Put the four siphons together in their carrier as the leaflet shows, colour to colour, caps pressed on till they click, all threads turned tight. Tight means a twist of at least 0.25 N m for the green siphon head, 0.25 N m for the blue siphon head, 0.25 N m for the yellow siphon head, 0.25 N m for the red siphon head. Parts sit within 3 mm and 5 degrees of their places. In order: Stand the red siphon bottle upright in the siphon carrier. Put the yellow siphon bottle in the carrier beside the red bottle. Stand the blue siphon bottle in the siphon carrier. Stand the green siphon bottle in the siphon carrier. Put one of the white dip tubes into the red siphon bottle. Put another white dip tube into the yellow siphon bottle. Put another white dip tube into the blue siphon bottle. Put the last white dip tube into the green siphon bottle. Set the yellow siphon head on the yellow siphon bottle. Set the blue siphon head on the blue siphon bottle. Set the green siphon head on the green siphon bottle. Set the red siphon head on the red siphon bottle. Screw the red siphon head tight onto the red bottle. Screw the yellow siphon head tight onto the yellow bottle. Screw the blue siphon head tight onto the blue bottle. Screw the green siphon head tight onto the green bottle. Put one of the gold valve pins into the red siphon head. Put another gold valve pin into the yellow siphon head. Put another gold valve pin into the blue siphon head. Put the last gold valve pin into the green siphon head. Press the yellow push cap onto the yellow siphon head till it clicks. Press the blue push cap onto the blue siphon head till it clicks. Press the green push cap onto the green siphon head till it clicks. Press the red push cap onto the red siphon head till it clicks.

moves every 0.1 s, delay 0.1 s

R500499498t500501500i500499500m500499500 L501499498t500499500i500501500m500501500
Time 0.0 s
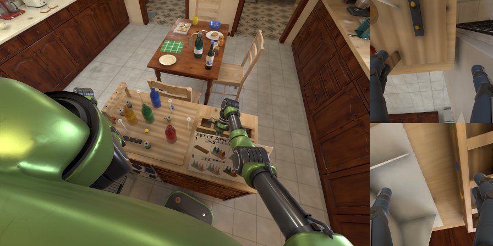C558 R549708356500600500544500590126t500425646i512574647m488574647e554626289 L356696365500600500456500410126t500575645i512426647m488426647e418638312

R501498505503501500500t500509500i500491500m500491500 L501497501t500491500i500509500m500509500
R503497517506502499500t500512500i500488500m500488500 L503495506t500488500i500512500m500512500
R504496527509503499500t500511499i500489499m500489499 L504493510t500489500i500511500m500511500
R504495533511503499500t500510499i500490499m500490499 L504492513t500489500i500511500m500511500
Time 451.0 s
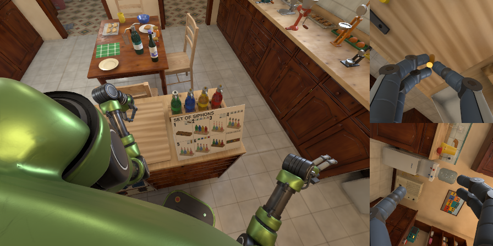C558 R648660293594524525512409541080t500451645i512547646m488548646e551657219 L422667366493599490556512582002t500510645i512488647m488494646e444655288

L560475536
L560475536500501499500
L560475537
L560475537500501499500
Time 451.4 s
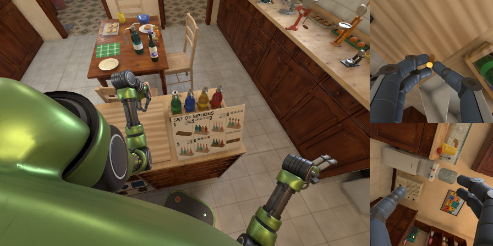C558 R648660293594524525512409541080t500451645i512547646m488548646e551657219 L441660378493599491557512581002t500510645i512488647m488494646e447653298

L560475537501501499500
L560475536
L560475536501501500500
L560475536
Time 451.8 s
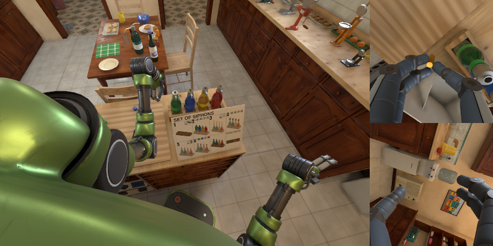C558 R648660293594524525512409541080t500451645i512547646m488548646e551657218 L460652390493599491558511581002t500510645i512488647m488494646e452647311

L559477535501502500500
L555480533
L545491526
L529505517
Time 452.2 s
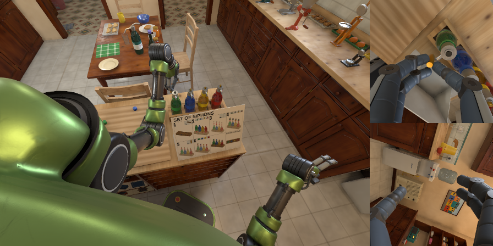C558 R648660293594524525512410541080t500451645i512547646m488548646e550657218 L479645402493599491559512580002t500510645i512488647m488494646e460640323

L515513508
L505511502
L501506500
L500502499
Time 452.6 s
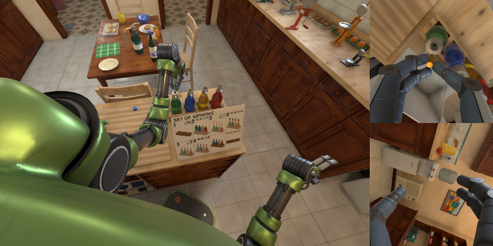C558 R648660292594524525512409541080t500451645i512547646m488548646e550657218 L484648405493599491560511580002t500510645i512488647m488494646e463638325

hold
hold
L495499503499500500500
L491499507498500500500
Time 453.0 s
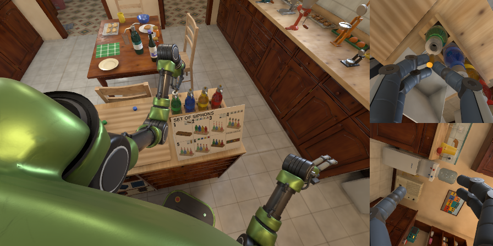C558 R648660293594524525512409541080t500451645i512547646m488548646e550657218 L484649405493599491560511580002t500510645i512488647m488494646e463638325

L491502507
L494506503
L497511500
L499515499
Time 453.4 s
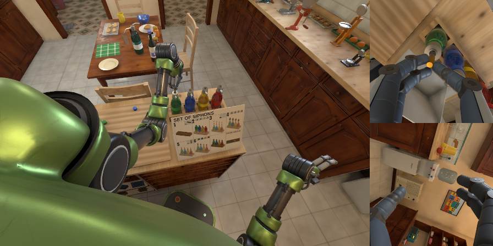C558 R648660293594524525512409541080t500451645i512547646m488548646e551657218 L482650407493599490560512579002t500510645i512488647m488494646e463637326

L500517499
L500517499
L500514499
L500510499
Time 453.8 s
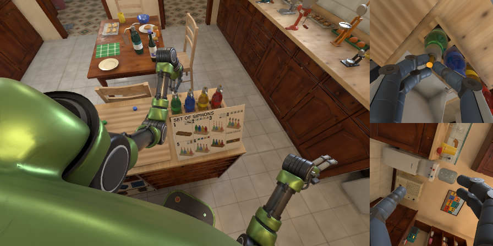C558 R648660293594524525512409541080t500451645i512547646m488548646e550657218 L482656408493599490560513579002t500510645i512488647m488494646e462638324

hold
hold
hold
hold
Lt500498499i500505498
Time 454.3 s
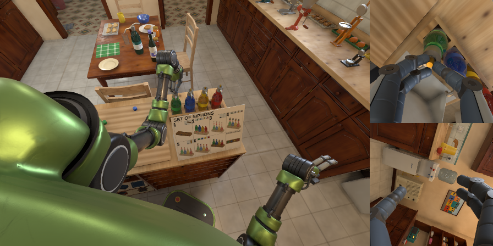C558 R648660293594524525512409541080t500451645i512547646m488548646e550657218 L482658408493599490560512579002t500510645i512488647m488494646e462639323

Lt500499500i500502500
Lt500501500i500499500m500499500
Lt500502500i500498500m500497500
Lt500503499i500497499m500496500
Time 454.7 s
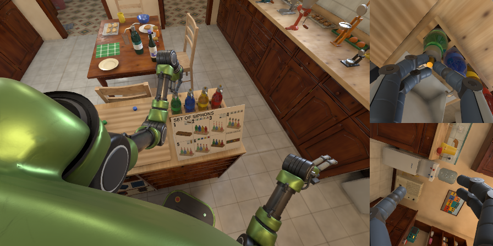C558 R648660293594524525512409541080t500451645i512547646m488548646e550657218 L482658408493599490560512579003t500511646i512487648m488494646e462639323

Lt500504499i500496499m500495500
Lt500511500i500489500m500486501
Lt500517501i500485500m500481501
Lt500514500i500489500
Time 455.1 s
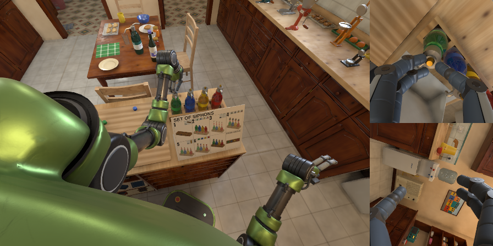C558 R648660293594524525512409541080t500451645i512547646m488548646e550657218 L482658408493599490560512579015t500516645i512482647m488487646e462639323

Lt500508500
hold
hold
L500497498m500499500
L500487498
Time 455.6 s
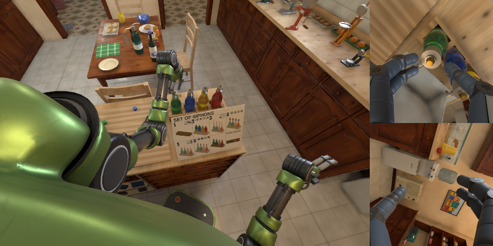C558 R648660293594524525512409541080t500451645i512547646m488548646e550657218 L482658408493599490560512579041t500530646i512471647m488472647e462639323

L497475497
L482472489501501501500
L464477479501502501500
L449492470500503500500
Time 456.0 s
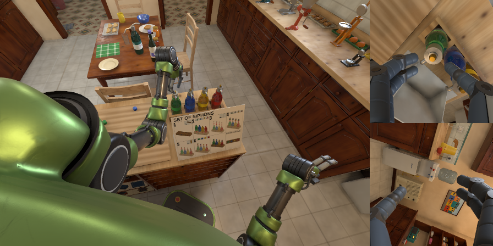C558 R648660293594524525512409541080t500451645i512547646m488548646e550657218 L481652407493599490560512579042t500530646i512471647m488471647e462638325

L441507465
L439519464500503500500
L440526464500503500500
L441529465500503500500
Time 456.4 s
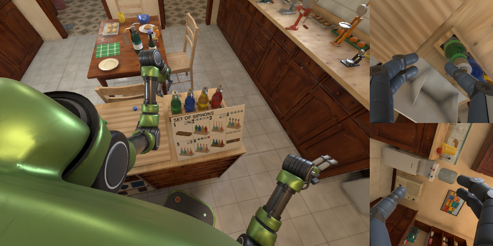C558 R648660293594524525512409541080t500451645i512547646m488548646e551657218 L464652397493599491562512578042t500530646i512471647m488471647e454644317

L441530465499503500500
L441530465
L441530465500503501500
L441530464500503501500
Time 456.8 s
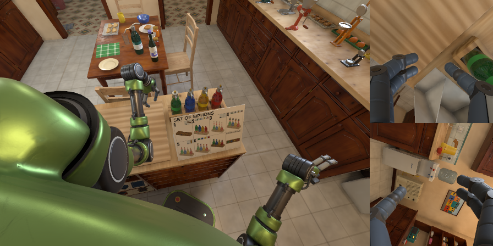C558 R648660293594524525512409541080t500451645i512547646m488548646e551657218 L444662386493599491565512575042t500530646i512471647m488471647e447650305

L441530464500503500500
L441530464500503500500
L441531465500503500500
L441530465
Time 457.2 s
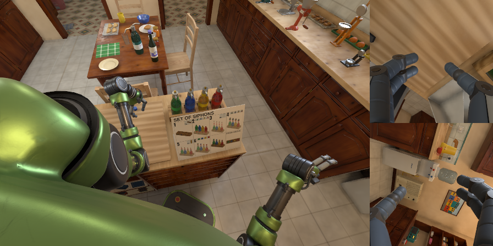C558 R648660293594524525512409541080t500451645i512547646m488548646e551657219 L425672375493599491567511573042t500530646i512471647m488471647e443653294

L441530465500503500500
L441530465
L441530465500503501500
L441530465500503501500
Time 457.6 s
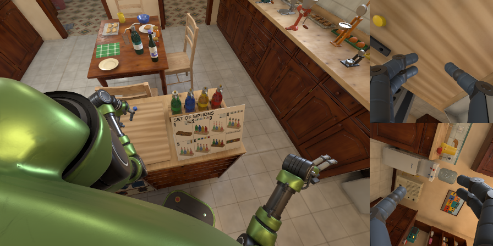C558 R648660293594524525512409541080t500451645i512547646m488548646e551657219 L406682364493599492569511571042t500530646i512471647m488471647e441655288

L442530464500503501500
L441530465500503500500
L442530465500503500500
L446530467
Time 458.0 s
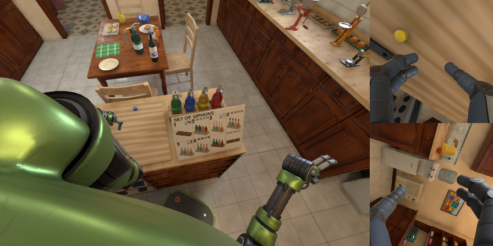C558 R648660293594524525512409541080t500451645i512547646m488548646e551657219 L387692353492599492572511569042t500530646i512471647m488471647e437655285

L453531471500502501500
L467531479
L481529488500501501500
L492521494
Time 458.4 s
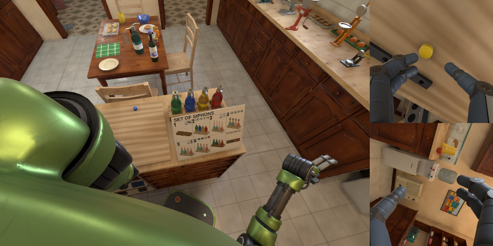C558 R648660293594524525512409541080t500451645i512547646m488548646e551657219 L371702344492599492573511567042t500530646i512471647m488471647e432654285

hold
hold
hold
hold
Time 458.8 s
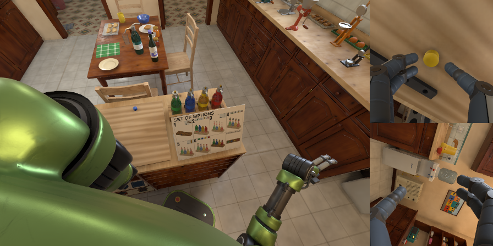C558 R648660293594524525512410541080t500451645i512547646m488548646e551657219 L369708343492599492574511567042t500530646i512471647m488471647e431653285

hold
L500504498
L500509497
L500514497
L500516498
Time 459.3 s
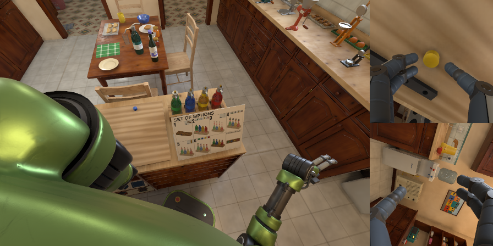C558 R648660293594524525512409541080t500451645i512547646m488548646e551657219 L369709343492599492574511567042t500530646i512471647m488471647e431653285

L500515498
L500511499
L500506499
hold
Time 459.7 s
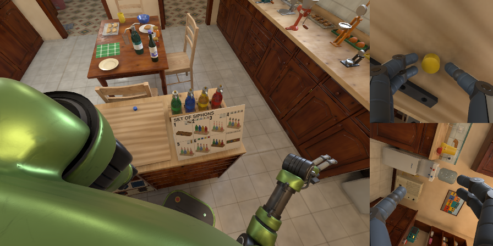C558 R648660293594524525512410541080t500451645i512547646m488548646e551657219 L369714342492599492574511567042t500530646i512471647m488471647e431653285

hold
hold
Lt500496500i500505500m500505500
Lt500495500
Lt500495500i500505500m500506500
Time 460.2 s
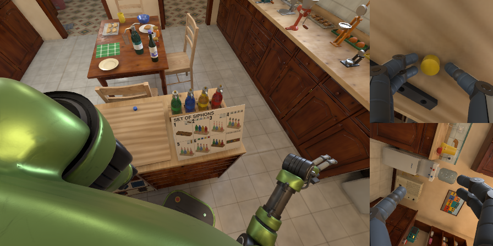C558 R648660293594524525512410541080t500451645i512547646m488548646e551657219 L369715342492599492574511567040t500529646i512472647m488472647e431653285

Lt500495500i500505500m500506500
Lt500495500i500505500m500506500
Lt500495500i500505500m500506500
Lt500495500i500505500m500506500
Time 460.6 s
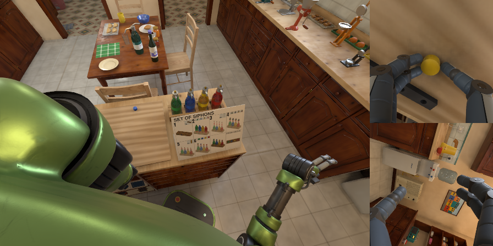C558 R648660293594524525512409541080t500451645i512547646m488548646e551657219 L369715342492599492574511567027t500523646i512479647m488479647e431653285

Lt500500499i500505500m500501500
Lt500493497i500505498m500506497
Lt500481492i500513495m500515494
Lt500471486i500520491m500522490
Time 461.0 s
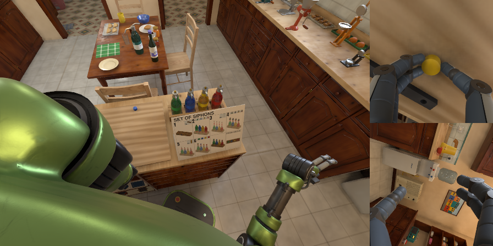C558 R648660293594524525512409541080t500451645i512547646m488548646e551657219 L369715342492599492574511567023t500522645i512482647m488481647e431653285

Lt500470485i500522490m500523490
L500497499t500472486m500524490
L501487499
L503474500t500473487
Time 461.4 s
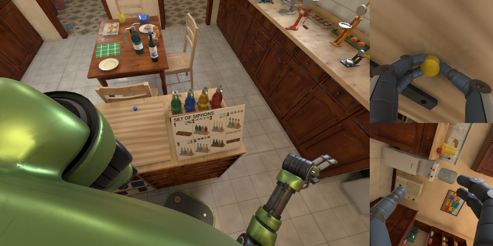C558 R648660293594524525512410541080t500451645i512547646m488548646e551657219 L369715342492599492574511567019t500519644i512483646m488482646e431653285

L517463506
L533459512t500478491i500518493m500520492
L549460519t500481492i500515494m500518493
L557463523t500478491i500518493m500520492
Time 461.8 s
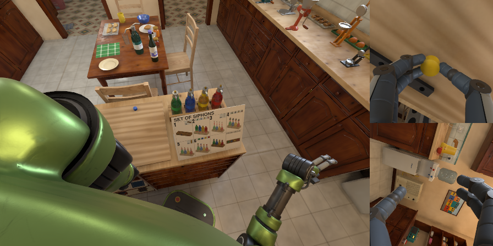C558 R648660293594524525512409541080t500451645i512547646m488548646e551657219 L373705344492599492574511567019t500519644i512483646m488482646e433654284

L562467524500501499500t500475489i500520492m500522491
L563469524t500473486i500522490m500524489
L563469525
L562469525t500473487
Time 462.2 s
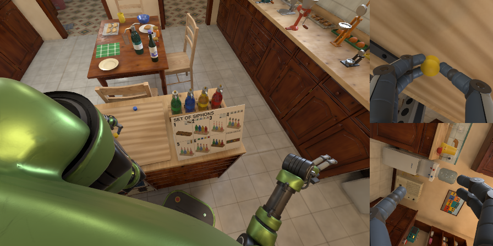C558 R648660293594524525512410541080t500451645i512547646m488548646e551657219 L392694352491599492574512566019t500519644i512483646m488482646e440656283

L562470525
L563470525
L563470525501501499500
L563469525
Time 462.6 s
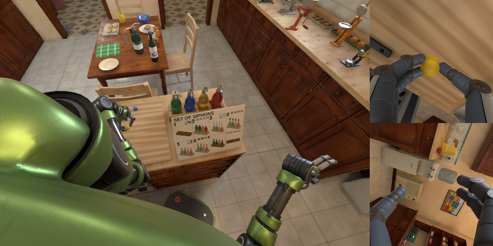C558 R648660293594524525512409541080t500451645i512547646m488548646e551657219 L412684361491599492574512566019t500518644i512483646m488482646e444656283

L563469525
L563469525
L563470525
L563470526
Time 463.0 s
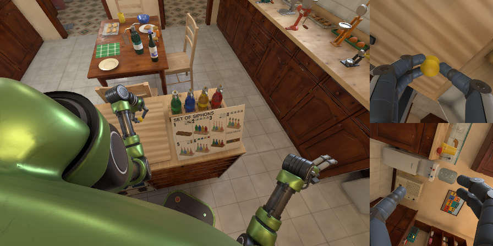C558 R648660293594524525512409541080t500451645i512547646m488548646e551657219 L432675370492599493575511566019t500518644i512483646m488482646e447655288

L563470525
L563469525500501500500
L563469525
L563469525
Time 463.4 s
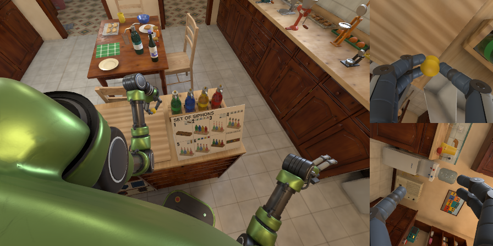C558 R648660293594524525512409541080t500451645i512547646m488548646e551657219 L452665378491599493575511565019t500518644i512483646m488482646e450653297

L563470525
L564472526
L565475526
L566479526
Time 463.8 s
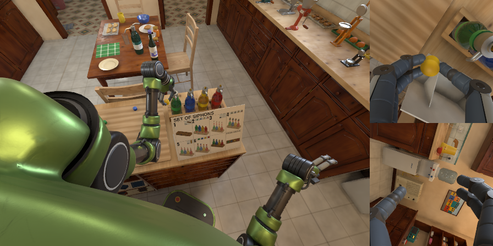C558 R648660293594524525512409541080t500451645i512547646m488548646e551657219 L473656387491599492575512565019t500518644i512483646m488482646e457648309

L567483527501501499500
L567487527
L567488527
L567489527
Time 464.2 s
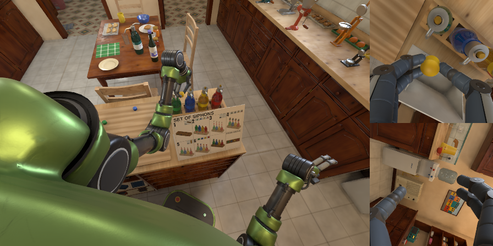C558 R648660293594524525512409541080t500451645i512547646m488548646e550657218 L494650396491599492576512564019t500518644i512483646m488482646e466641320

L568489527
L567490527
L564493526
L557497523501501499500
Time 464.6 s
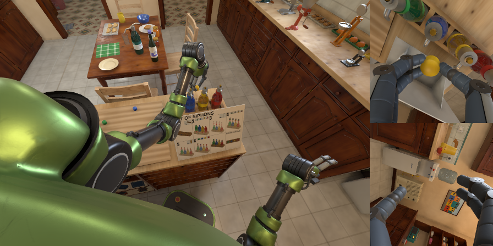C558 R648660293594524525512409541080t500451645i512547646m488548646e550657218 L516647405491599492576512564019t500518644i512483646m488482646e478631328

L540508516t500474488i500523490m500525489
L523516508
L509516503
hold
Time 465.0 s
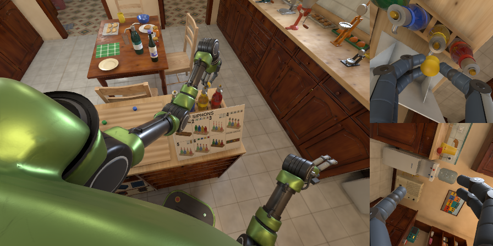C558 R648660292594524525512409541080t500451645i512547646m488548646e550657218 L531649412491599493576511564019t500519644i512483646m488482646e485623333

hold
L499501499
hold
hold
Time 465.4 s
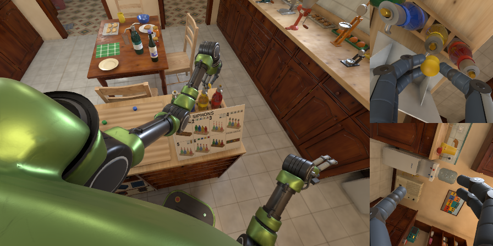C558 R648660292594524525512409541080t500451645i512547646m488548646e550657218 L532651412492599493576511564019t500519644i512483646m488482646e485624333

hold
hold
hold
L498499499
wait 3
L493499507500500502500
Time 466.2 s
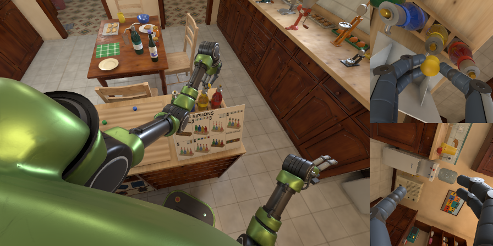C558 R648660292594524525512409541080t500451645i512547646m488548646e550657218 L531651412492599493576511564019t500519644i512483646m488482646e485624332

L487500513501500503500
L487502513501500503500
L491506508501500502500
L496511503
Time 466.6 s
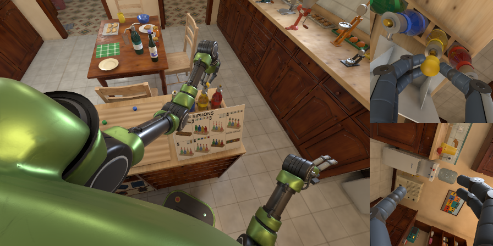C558 R648660292594524525512409541080t500451645i512547646m488548646e550657218 L529652415489599494576512564019t500519644i512483646m488482646e485622334

L498514500
L499514499
L499512499
L500508499
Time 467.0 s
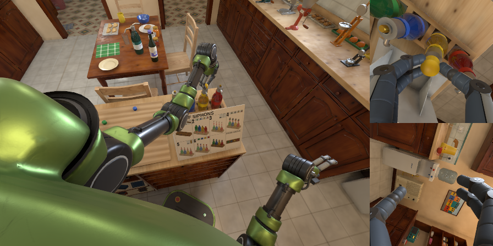C558 R648660292594524525512409541080t500451645i512547646m488548646e550657218 L528656416489599494576513564019t500519644i512483646m488482646e484623334

L500505499t500475489i500523489m500525488
hold
hold
Lt500476490i500520491m500523490
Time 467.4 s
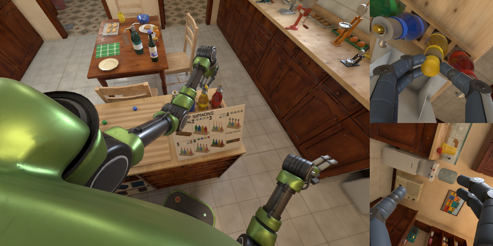C558 R648660292594524525512409541080t500451645i512547646m488548646e550657218 L528658416489599494576513564019t500519644i512483646m488483646e484624333

Lt500482494i500516494m500518493
Li500515494
L499500499t500480492i500516493
L499503499t500475489i500520491m500521491
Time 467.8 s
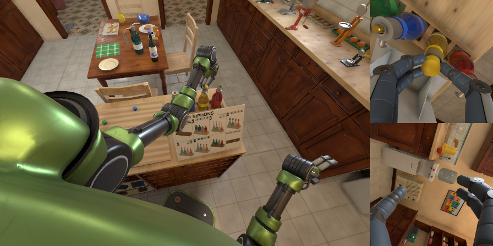C558 R648660293594524525512409541080t500451645i512547646m488548646e550657218 L528658416489599494576512564020t500520645i512483646m488483646e484624334

L499508499t500472487i500522490m500524489
L499513499
L499517498t500473488
L499519498t500474488
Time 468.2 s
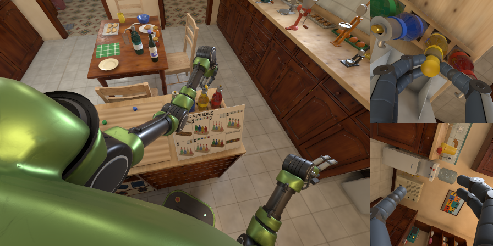C558 R648660293594524525512409541080t500451645i512547646m488548646e550657219 L528659417489599495576512564019t500519644i512484645m488483646e484624334

Lt500472486i500521492m500523491
L499514499
L499509498
L498505498
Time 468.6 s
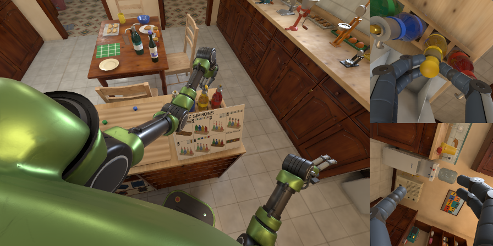C558 R648660293594524525512409541080t500451645i512547646m488548646e551658220 L529659418489599495576511564018t500518643i512483645m488482646e485624335

L498503498
L498502498
hold
hold
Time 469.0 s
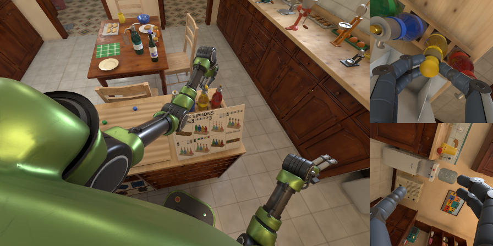C558 R648660293594524525512409541080t500451645i512547646m488548646e550657219 L528659417489599494576512564019t500517643i512482646m488481646e484623334

hold
L499499499
hold
hold
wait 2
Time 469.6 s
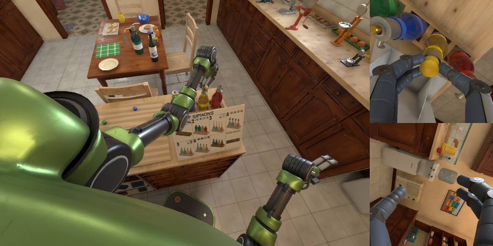C558 R648660293594524525512409541080t500451645i512547646m488548646e550657218 L528659417488599494576513564019t500517643i512482646m488481646e484623334

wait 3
Lt500481492i500516494m500518493
Lt500494498i500505498m500505498
Lt500501500i500499500m500499500
Lt500502500i500498500m500498500
Lt500503500i500497500m500497500
Lt500504500i500495500m500495500
Lt500509501i500491500m500491500
Lt500507501i500493500m500493500
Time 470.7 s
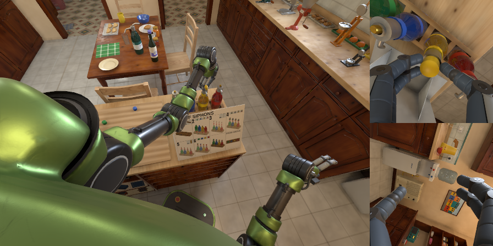C558 R648660292594524525512409541080t500451645i512547646m488548646e550657218 L528659417489599494576513564028t500522644i512478646m488477647e484624333

Lt500505501m500496500
Lm500499500
L499496499
L499486498499500499500
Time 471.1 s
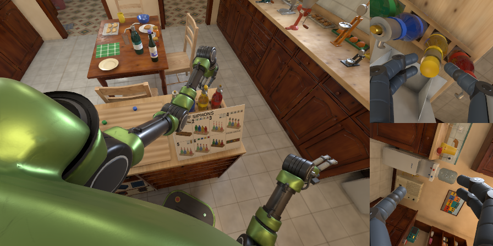C558 R648660292594524525512409541080t500451645i512547646m488548646e550657218 L528659417489599494576513564041t500529645i512471646m488471647e484624333

L495476500498499498500
L481471505498497498500
L464474512499495499500
L447486517499494499500
